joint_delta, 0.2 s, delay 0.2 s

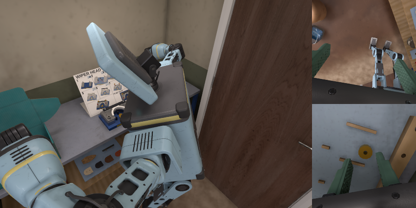R joints 92 116 -98 76 103 -71 -113, 119 -779 933, 0 2 -100, 94 -33 -1, 41. L joints -4 123 39 114 123 -88 41, 385 340 1185, 0 0 -100, 0 -100 0, 110. Torso joints 472. Base. Camera 31 620 1770, 1 -77 -64, -100 -4 3

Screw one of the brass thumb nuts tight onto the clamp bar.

R508481458483509538493500 L500501500500500500500500
